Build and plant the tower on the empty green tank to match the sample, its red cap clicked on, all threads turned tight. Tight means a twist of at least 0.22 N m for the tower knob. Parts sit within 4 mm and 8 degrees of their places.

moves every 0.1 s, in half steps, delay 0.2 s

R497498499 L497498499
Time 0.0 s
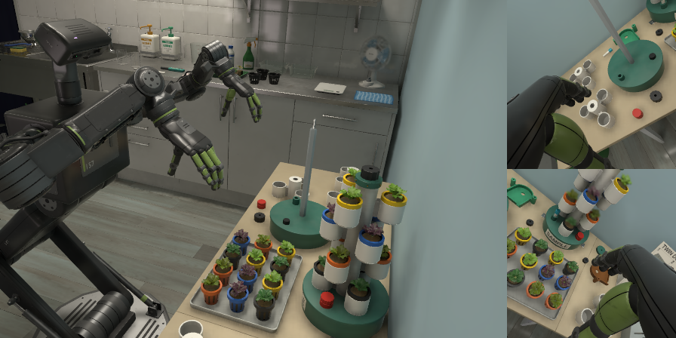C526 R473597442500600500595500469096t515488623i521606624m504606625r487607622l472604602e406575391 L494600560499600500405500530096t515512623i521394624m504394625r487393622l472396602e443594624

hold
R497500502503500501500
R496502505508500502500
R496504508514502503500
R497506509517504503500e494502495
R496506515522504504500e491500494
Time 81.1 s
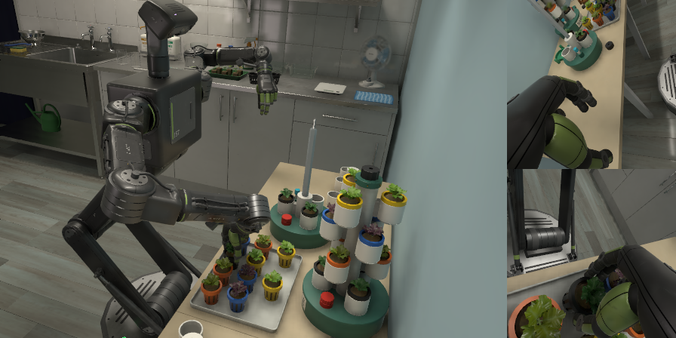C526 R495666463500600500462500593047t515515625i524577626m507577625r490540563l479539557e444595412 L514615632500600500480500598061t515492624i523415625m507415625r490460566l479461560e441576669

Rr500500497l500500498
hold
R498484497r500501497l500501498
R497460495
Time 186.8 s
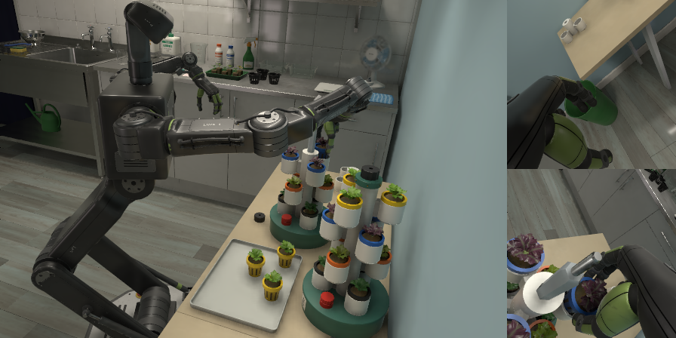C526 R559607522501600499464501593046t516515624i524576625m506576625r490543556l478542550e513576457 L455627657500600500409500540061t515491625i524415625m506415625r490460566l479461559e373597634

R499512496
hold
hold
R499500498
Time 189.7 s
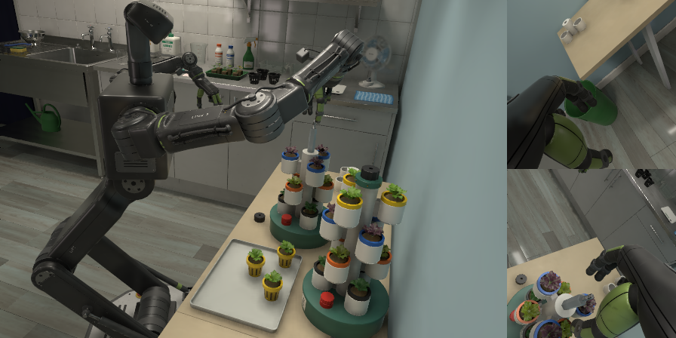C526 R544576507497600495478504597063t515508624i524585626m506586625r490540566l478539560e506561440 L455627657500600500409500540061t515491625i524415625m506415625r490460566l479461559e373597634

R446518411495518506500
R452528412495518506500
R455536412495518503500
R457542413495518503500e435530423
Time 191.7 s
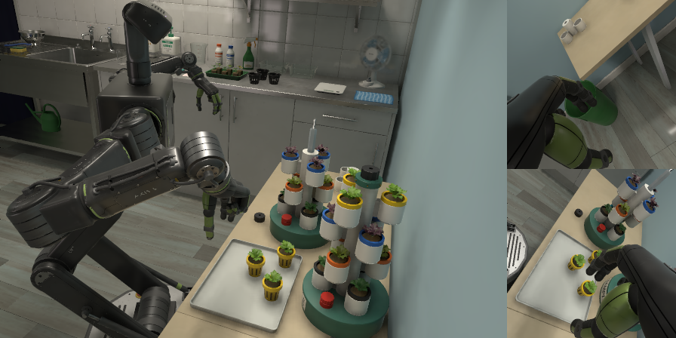C526 R487612416498600499538501592063t515508624i524585626m506586625r490540566l478539560e415592388 L455627657500600500409500540061t515491625i524415625m506415625r490460566l479461559e373597634

hold
hold
hold
hold
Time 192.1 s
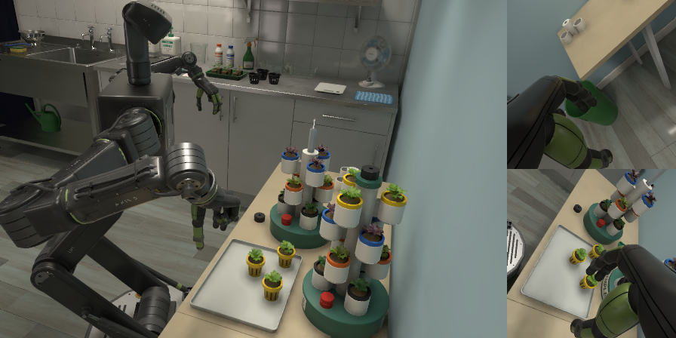C526 R485614412500600500541500591063t515508624i524585626m506586625r490540566l478539560e410593389 L455627657500600500409500540061t515491625i524415625m506415625r490460566l479461559e373597634

R503500501
hold
R504502502
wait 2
R502498499
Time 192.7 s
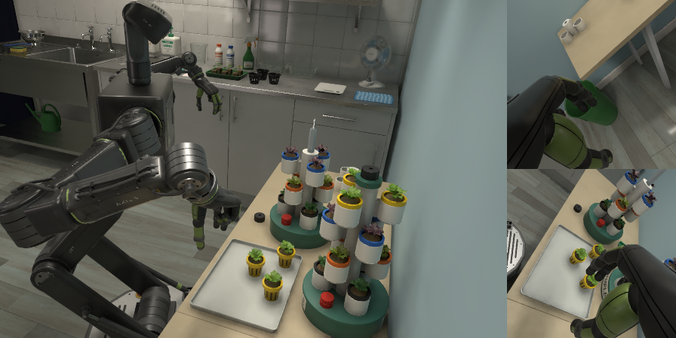C526 R485614412500600500541500591063t515508624i524585626m506586625r490540566l478539560e410593389 L455627657500600500409500540061t515491625i524415625m506415625r490460566l479461559e373597634

B501502496
B502509485
B504518470
B507527455
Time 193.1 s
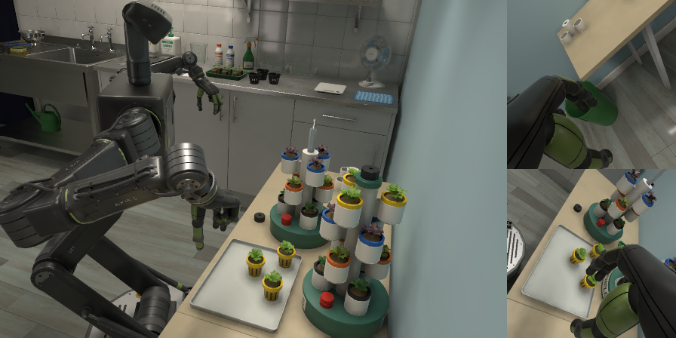C526 R484614412500600500542500591063t515508624i524585626m506586625r490540566l478539560e410593390 L456627657500600500409500541061t515491625i524415625m506415625r490460566l479461559e374597634

B510533443
B511538434
B512540430
B512540431
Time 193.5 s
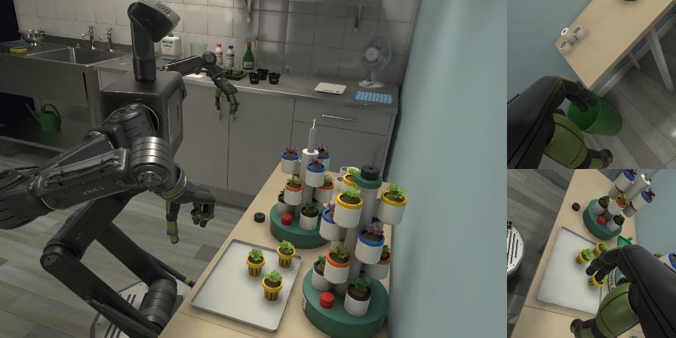C526 R470614416500600500554500584063t515508624i524585626m506586625r490540566l478539560e396593402 L478627663500600500416500554061t515491625i524415625m506415625r490460566l479461559e391597650

B511537435
B510532443
B508526455
B505518469
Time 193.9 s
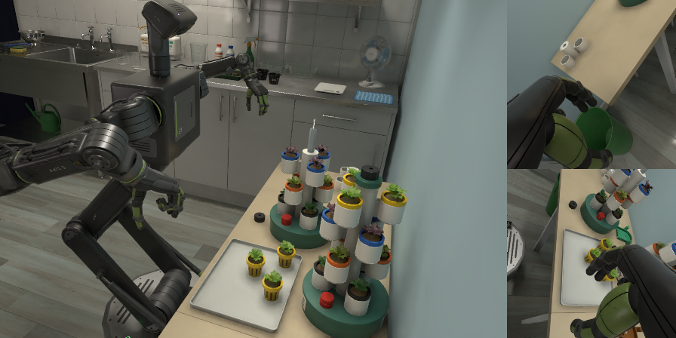C526 R453614426500600500570500571063t515508624i524585626m506586625r490540566l478539560e376593427 L511627665500600500429500570061t515491625i524415625m506415625r490460566l479461559e423597670

B502508485
R498502494
hold
hold
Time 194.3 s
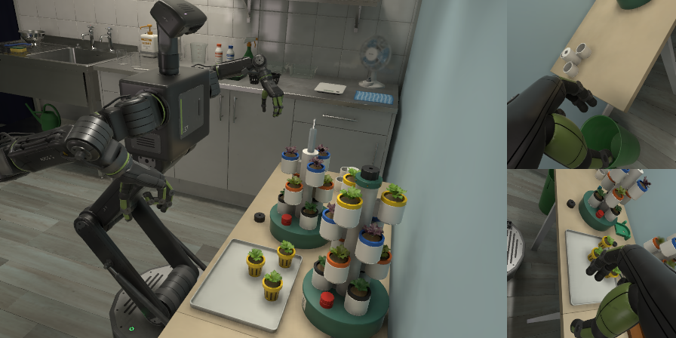C526 R447614430500600500576500565063t515508624i524585626m506586625r490540566l478539560e369593441 L524627664500600500434500576061t515491625i524415625m506415625r490460566l479461559e440597678

hold
hold
hold
hold
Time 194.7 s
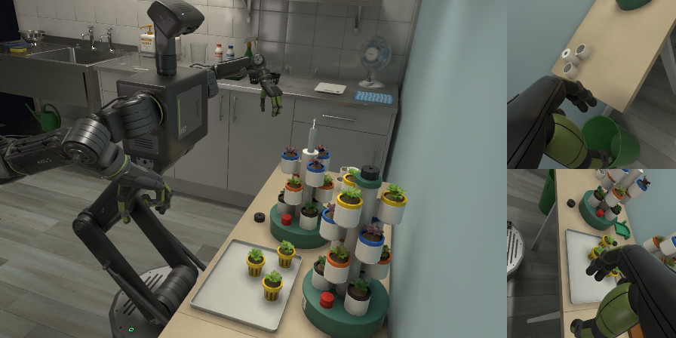C526 R446614429500600500576500565063t515508624i524585626m506586625r490540566l478539560e369593440 L523627663500600500434500575061t515491625i524415625m506415625r490460566l479461559e439597677

hold
L530502477496490505500
L560508457493480507500
L578512444491474508500
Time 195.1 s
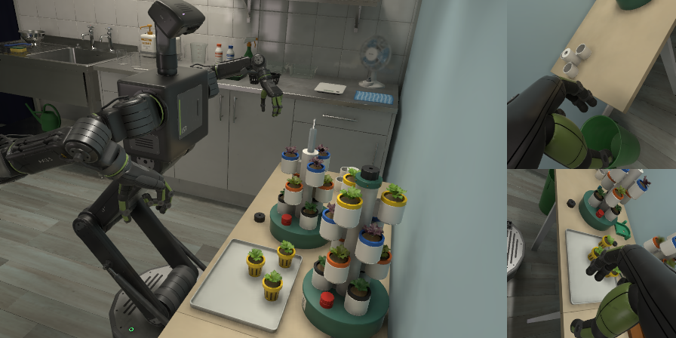C526 R447614429500600500576500565063t515508624i524585626m506586625r490540566l478539560e369593440 L524627663500600499433500575061t515491625i524415625m506415625r490460566l479461559e439597677

L582514439490472510500
L583512436488470511500e569484509
L582512439487470509500e573490504
L582512439487470506500
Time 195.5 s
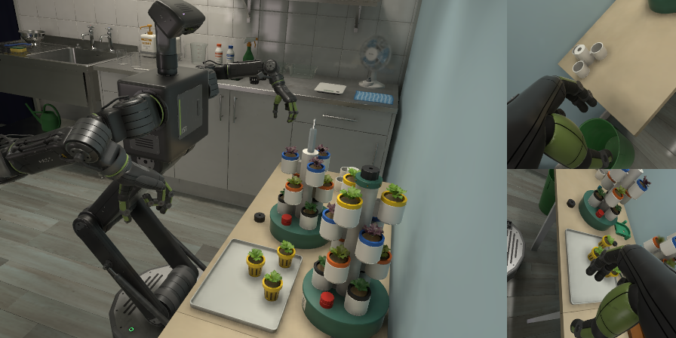C526 R447614429500600500576500565063t515508624i524585626m506586625r490540566l478539560e369593440 L540630651493599491420500560061t515491625i524415625m506415625r490460566l479461559e451593680

L584512438486470505500
L584514438486470505500
L582512439486470505500
L582512439486470505500
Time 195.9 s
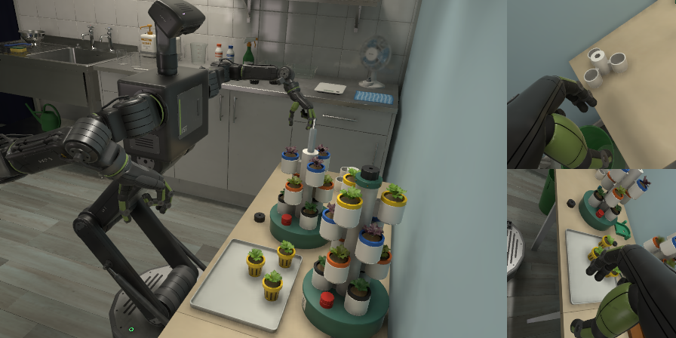C526 R447614429500600500576500565063t515508624i524585626m506586625r490540566l478539560e369593440 L558632637491597479409500541061t515491625i524415625m506415625r490460566l479461559e468589680

L582512439485470503500
L582514439485470503500
L581514438485470503500
L581514438486470500500
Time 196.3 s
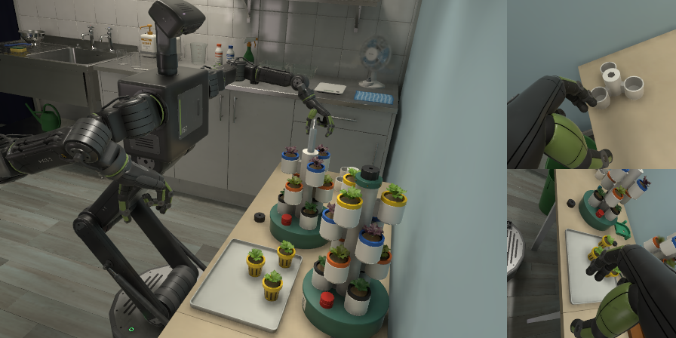C526 R447614429500600500576500565063t515508624i524585626m506586625r490540566l478539560e369593440 L575635623493594467402500520061t515491625i524415625m506415625r490460566l479461559e485586677

L580514440484470499500
Re502500499 L580512440484472499500e571494454
L578516440484472499500e572494449
L574528445486472497500
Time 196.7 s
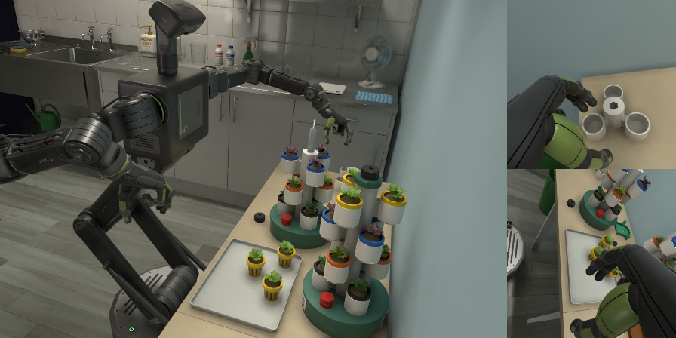C526 R447614429500600500576500565063t515508624i524585626m506586625r490540566l478539560e369593440 L593639610500590456400500498061t515491625i524415625m506415625r490460566l479461559e501585669

L564548452489476498500
L539562471493486497500
L513562491499494498500
L502538503
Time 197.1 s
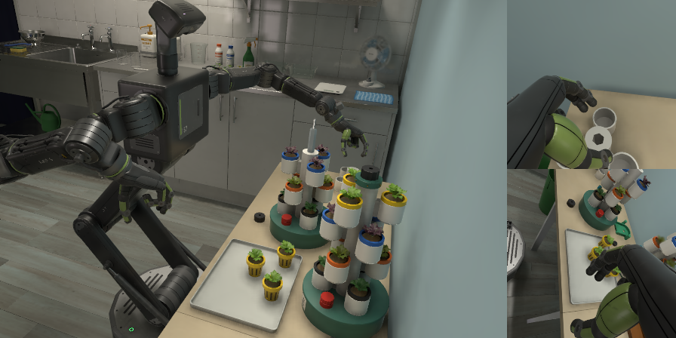C526 R447614429500600500576500565063t515508624i524585626m506586625r490540566l478539560e369593440 L608646597509585448402499481061t515491625i524415625m506415625r490460566l479461559e516585657

L499512503
L499500503
hold
L499500503
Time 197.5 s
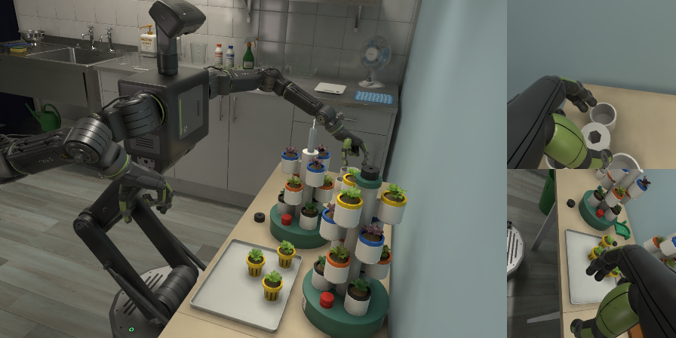C526 R447614429500600500576500565063t515508624i524585626m506586625r490540566l478539560e369593440 L609654597511585448402500480061t515491625i524415625m506415625r490460566l479461559e518589654

L497514502
L497528502498498501500
L497532502
L498528501
L500526500
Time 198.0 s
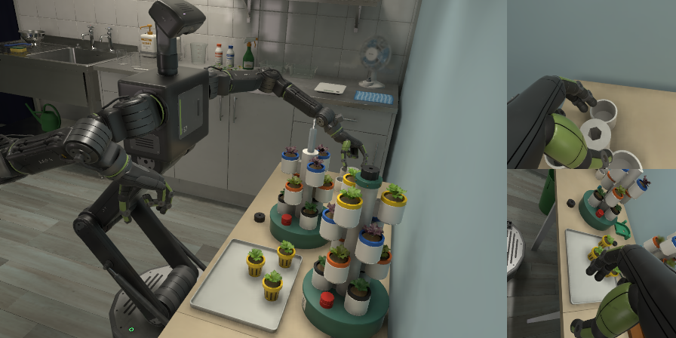C526 R447614429500600500576500565063t515508624i524585626m506586625r490540566l478539560e369593440 L609657597511585448402499479061t515491625i524415625m506415625r490460566l479461559e518590654

L500524500
L498514501
Le502496499
hold
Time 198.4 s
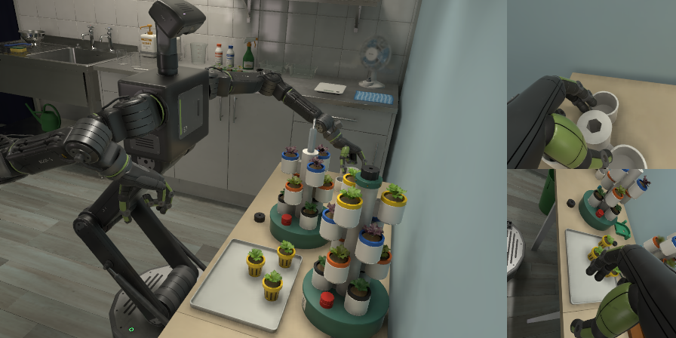C526 R447614429500600500576500565063t515508624i524585626m506586625r490540566l478539560e369593440 L609663598511585448402499479061t515491625i524415625m506415625r490460566l479461559e519592653

L500498500
Lt500495500i500505500m500505500
hold
Li500505500m500505500
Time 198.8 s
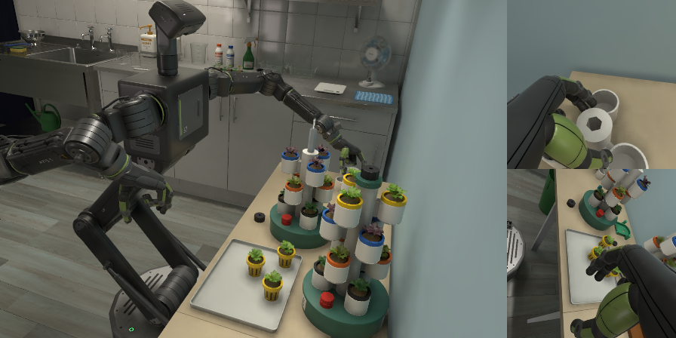C526 R447614429500600500576500565063t515508624i524585626m506586625r490540566l478539560e369594440 L608663598511585448402499479061t515491625i524415625m506415625r490460566l479461559e520592652

Lt500496500i500505500m500505500
Lt500496500i500505500m500505500
Lt500496500i500505500m500505500
Lt500496500i500505500m500505500
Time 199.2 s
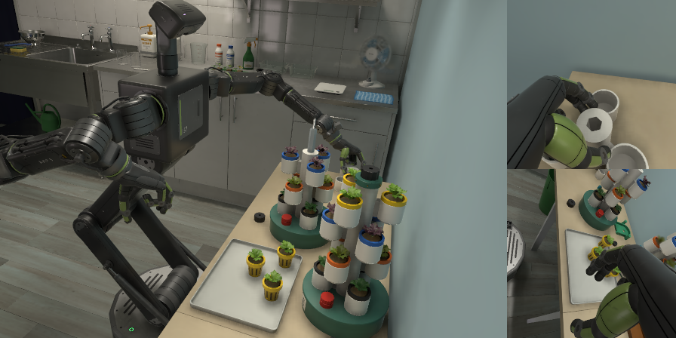C526 R447614429500600500576500565063t515508624i524585626m506586625r490540566l478539560e369594440 L608664598511585448402499479050t515486625i524421625m506421625r490460566l479461559e520592652

Lt500496500i500505500m500505500
Lt500501500i500505500m500499500
Lt500495499i500502499m500502499
Lt501486498i499504499m500505498r500500497l500500498
Lt501478495i499508498m500509497
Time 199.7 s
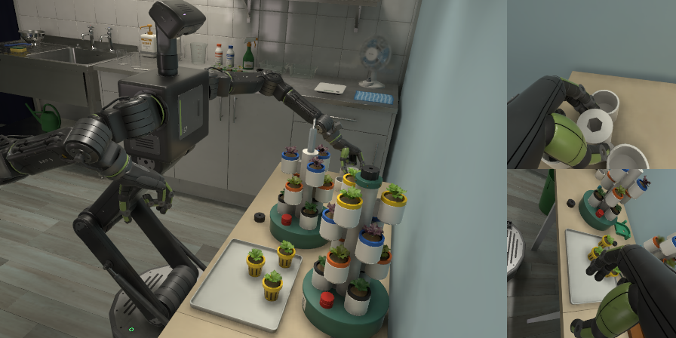C526 R447614429500600500576500565063t515508624i524585626m506586625r490540566l478539560e369594440 L608663598511585448402499479042t515484625i524428626m506426625r490460566l479461559e520592652

Li499509498m500509497r500500497l501500497
Lt501480496i499511498m500511498r500500497
Lr500500497l501500498
Lt502480496m500511497r500500497l500500498
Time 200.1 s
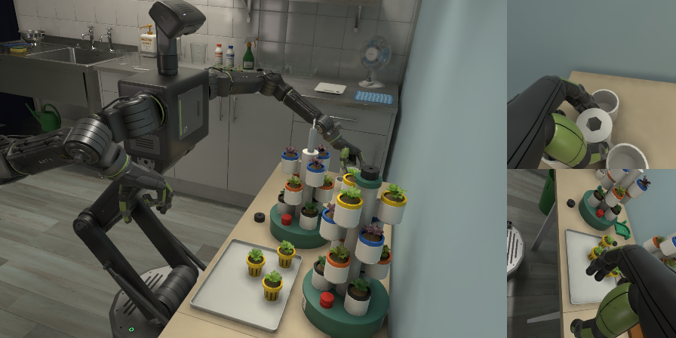C526 R447614429500600500576500565063t515508624i524585626m506586625r490540566l478539560e369594440 L608664598511585448402499479039t515481624i524427625m506426625r490460563l479461557e520592652

Lr500500497l500500498
hold
L500494500r500499497l500499498
L503470501
L503440501
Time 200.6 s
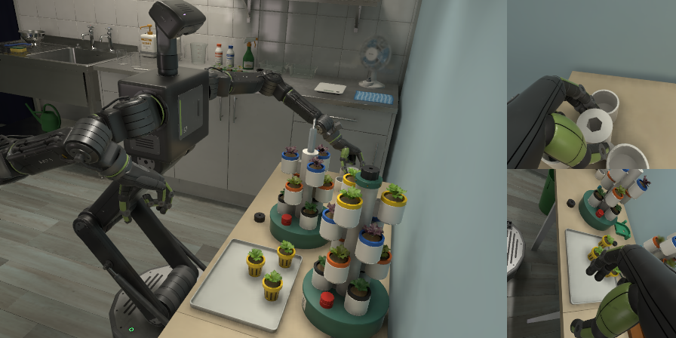C526 R447614429500600500576500565063t515508624i524585626m506586625r490540566l478539560e369594440 L608664598511585448402499479039t515481624i524428625m506427625r490460559l479460554e520592652

L502414499501502497500r499499499l500499498
L498398494
Re500498500 L493394478500500500500e492462510
L488400457r500498499
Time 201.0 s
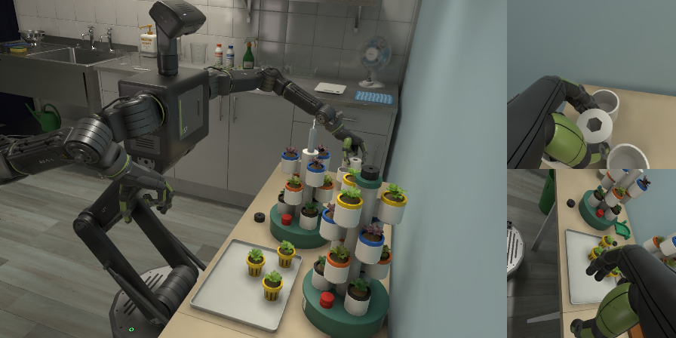C526 R447614429500600500576500565063t515508624i524585626m506586625r490540566l478539560e369594440 L609650597511585448402500479039t515481624i524428625m506427625r490459557l478459552e518588655

L484412438
L481424426500498500500
L481428419
L481430419e525468466
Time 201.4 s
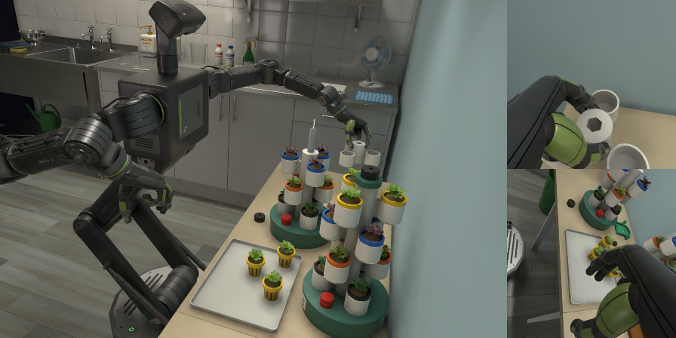C526 R447614429500600500576500565063t515508624i524585626m506586625r490540566l478539560e369593440 L607630587511585448402500479039t515481624i524428625m506427625r490457556l478459551e518581655

L478430418500500500500e526462460
L476430419
L473428422
L470428424500498500500
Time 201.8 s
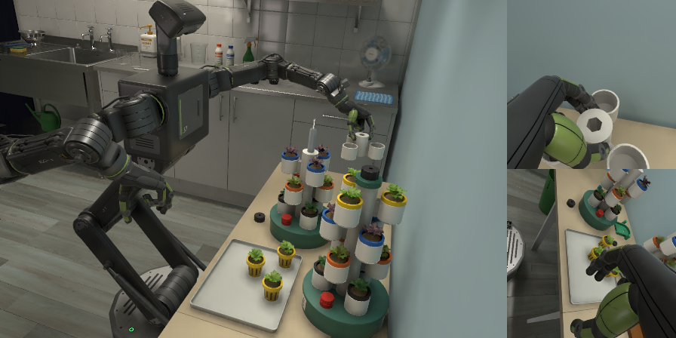C526 R447614429500600500576500565063t515508624i524585626m506586625r490540566l478539560e369593440 L602615569512585448403500478039t515481624i524428625m506427625r490457556l478459551e522575648

L465428424
L462428427e515458451
L458428432e511454452
L453428435500498500500e508454451
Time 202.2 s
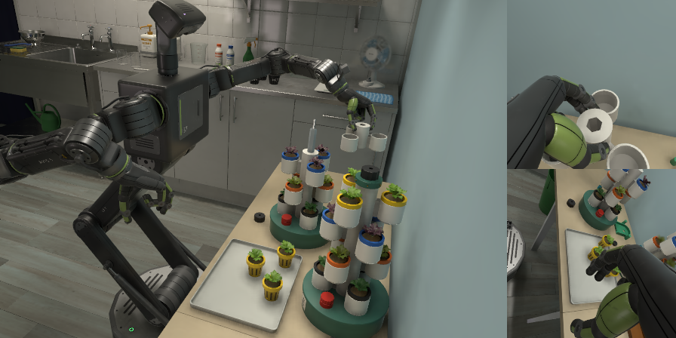C526 R447614429500600500576500565063t515508624i524585626m506586625r490540566l478539560e369593440 L596600552512585449403500477039t515481624i524428625m506427625r490457556l478459551e527568638

L449428436e505454451
L446430438e501454448
L443430442e497454449
L440430444498498501500e494454448
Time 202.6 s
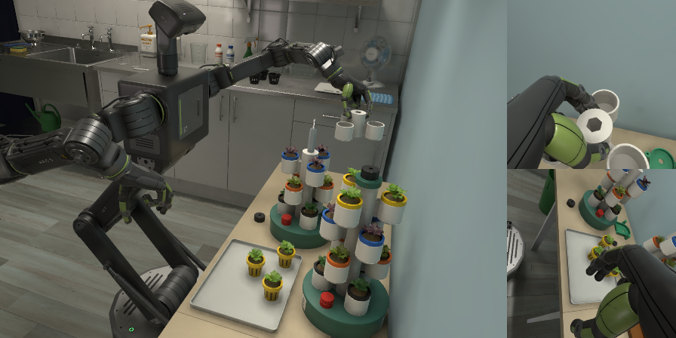C526 R447614429500600500576500565063t515508624i524585626m506586625r490540566l478539560e369593440 L585584537513585449403500476039t515481624i524428625m506427625r490457556l478459551e529558628

L438428445e490452446
L438430445e486452444
L438432445500498500500
L440440447
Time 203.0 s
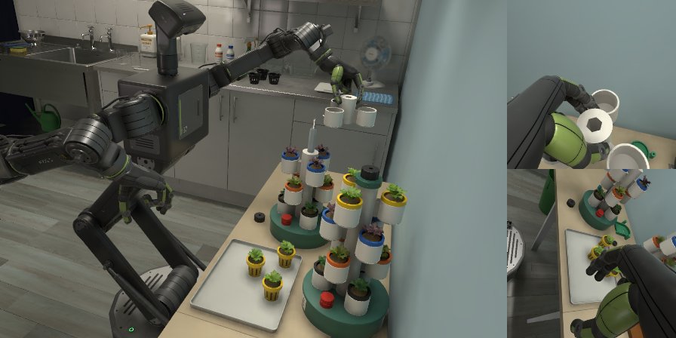C526 R447614429500600500576500565063t515508624i524585626m506586625r490540566l478539560e369593440 L573569523513585449403500475039t515481624i524428625m506427625r490457556l478459551e527547617

L450476459
L469512475
L486518490
hold
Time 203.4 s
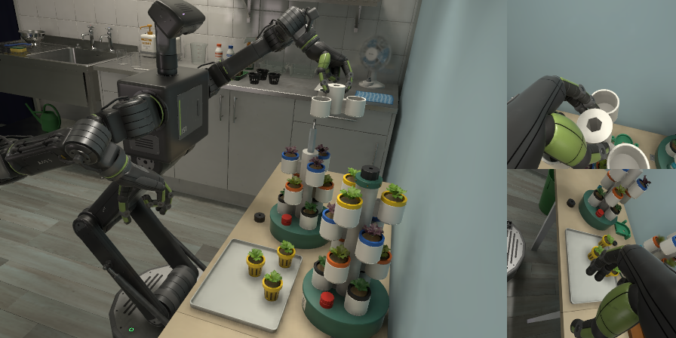C526 R447615429500600500576500565063t515508624i524585626m506586625r490540566l478539560e369593440 L561561513514585449403500474039t515481624i524428625m506427625r490457556l478459551e524539605

hold
hold
hold
hold
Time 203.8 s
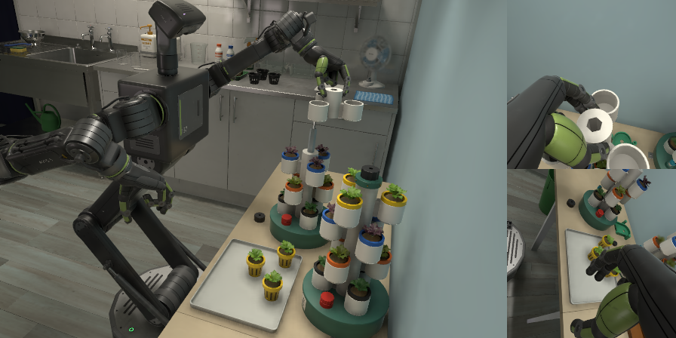C526 R447614429500600500576500565063t515508624i524585626m506586625r490540566l478539560e369593440 L560563512514585449403500474039t515481624i524428625m506427625r490457556l478459551e524540604

L499498506
hold
L499496506
hold
hold
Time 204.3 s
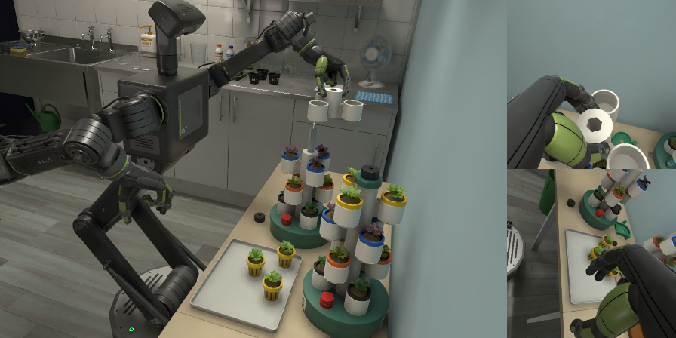C526 R447614429500600500576500565063t515508624i524585626m506586625r490540566l478539560e369593440 L560563512514585449403500474039t515481624i524428625m506427625r490457556l478459551e525540605

hold
L482500505500498500500
L466504506
L458504507500498500500e489486502
L460506508501498502500
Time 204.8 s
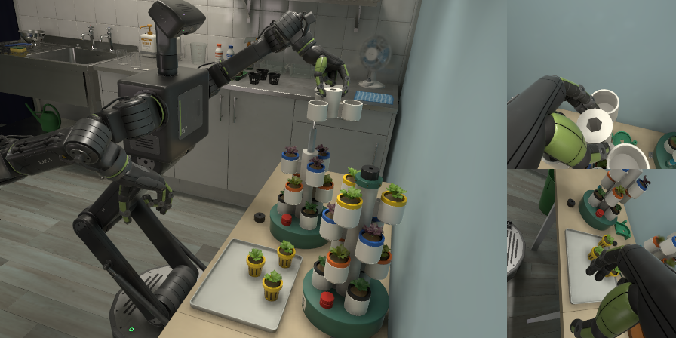C526 R447614429500600500576500565063t515508624i524585626m506586625r490540566l478539560e369593440 L558563512514585449404500473039t515481624i524428625m506427625r490457556l478459551e524540605

L470512506
L483520504
L495526503
L499526503
